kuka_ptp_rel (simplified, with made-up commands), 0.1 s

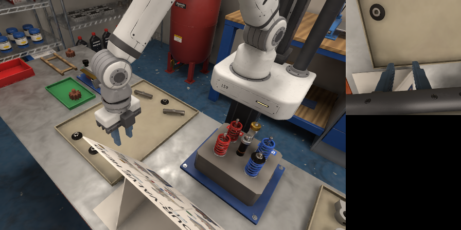R joints 14 42 96 0 42 77, 614 -133 109, 0 1 -100, -100 1 0, 32. Torso joints 544. Base. Camera 841 207 570, -59 -44 -68, -64 77 6

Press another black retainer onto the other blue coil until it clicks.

PTP_REL {A1 1.79, A2 2.65, A3 -4.33, A4 -0.01, A5 1.69, A6 -1.78}
